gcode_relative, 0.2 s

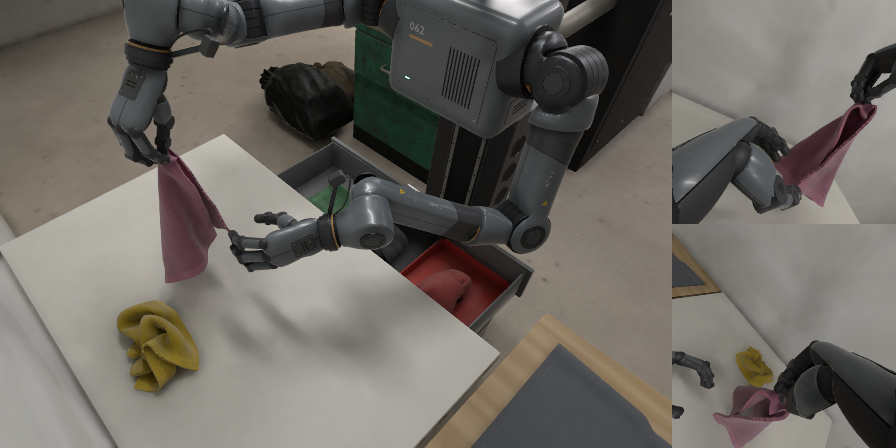R 662 -134 461, -14 -4 -99, 96 24 -15, 0, tips 15 49 119, 24 53 123, 6 59 126, -13 50 121. L 592 -35 305, 16 -93 -32, -99 -17 0, 44, tips 17 -17 123, 26 -77 125, 6 -78 124, -15 -78 121. Base. Camera 872 490 953, -46 -49 -74, -73 69 0

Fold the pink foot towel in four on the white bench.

T2 G91 G1 X1.7 Y-19.2 Z-1.0 A-0.4 B-0.2 C-0.1 S44.1
